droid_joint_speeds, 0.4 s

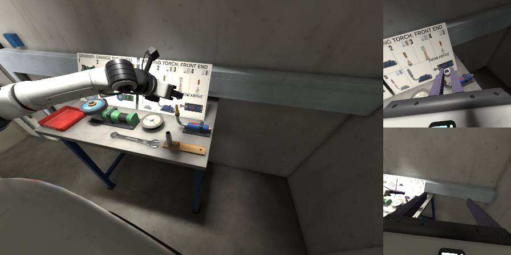R joints 24 86 32 140 -88 67 42, 404 -245 468, 88 38 -29, 37 -93 -9, 128. L joints 76 73 -71 123 -130 58 52, 574 298 224, 80 -9 -59, -11 -99 0, 18. Torso joints 386. Base. Head 25 43. Camera 145 35 510, 66 31 -69, 42 -91 0

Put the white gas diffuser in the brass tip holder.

[0.00, 0.00, 0.00, 0.00, 0.00, 0.00, 0.00, 0.00, -0.18, 0.03, -0.04, -0.11, -0.30, -0.21, 0.14, 1.00, 0.000, 0.000, 0.000, 0.000, 0.00, 0.00]
